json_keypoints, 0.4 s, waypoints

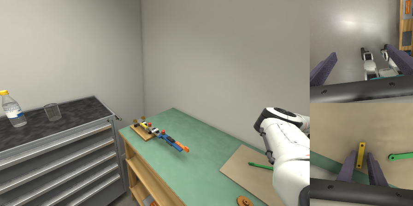R 32 -797 24, 1 0 -100, 95 30 1, 29. L 409 163 319, 0 0 -100, 0 -100 0, 128. Base. Head -40 25. Camera 141 -59 560, 70 -58 -42, -64 -77 0
{"right": {"points": [31.8, -796.7, 143.5, 9.2, -804.0, 23.4, 55.8, -789.4, 23.7]}, "left": {"points": [409.3, 163.4, 438.7, 409.4, 89.3, 318.8, 409.2, 237.3, 318.7]}, "base": [0.0, 0.0, 0.000], "head": [-0.696, 0.437]}

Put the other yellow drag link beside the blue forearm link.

{"right": {"points": [31.2, -797.5, 143.5, 22.3, -800.5, 23.5, 41.4, -794.5, 23.6]}, "base": [0.2, 0.0, 0.000]}
